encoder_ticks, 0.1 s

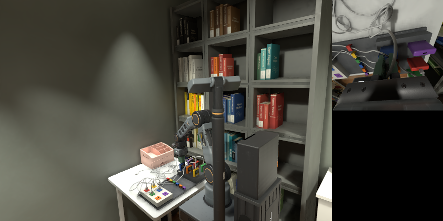R joints 17 17 114 -1 50 -17, 445 -116 125, -1 -1 -100, 1 -100 1, 10. Torso joints 400. Base. Camera -495 832 762, 74 -65 -18, -67 -74 -6
2237,2237,3342,2041,2619,1859,10,400,0,0,2048

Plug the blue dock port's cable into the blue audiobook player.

2241,2249,3329,2045,2620,1852,1,400,0,0,2048
